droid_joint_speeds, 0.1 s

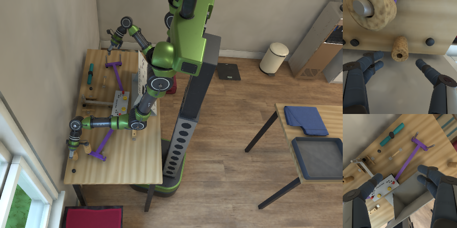R joints 19 1 127 41 -107 105, 482 -286 1163, 25 -11 -96, -34 -94 2, 71, tips 0 -45 146, 12 44 147, -12 43 147. L joints 14 7 76 -39 -74 -79, 522 390 905, 21 1 -98, -21 98 -4, 66, tips 0 42 146, 12 -41 147, -12 -42 147. Torso joints 831. Base. Camera -8 1052 2446, 0 -59 -81, -97 -20 15

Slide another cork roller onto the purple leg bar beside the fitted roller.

[0.00, 0.00, 0.00, 0.00, 0.00, 0.00, 0.43, 0.000, 0.000, 0.000, 0.000, 0.000, 0.000, 0.000, 0.000, 0.000, 0.00, 0.08, -0.36, -0.06, 0.22, 0.19, 0.54, 0.000, -0.027, 0.000, 0.000, 0.025, 0.000, 0.000, 0.033, 0.000, 0.000, 0.000, 0.000, 0.00]
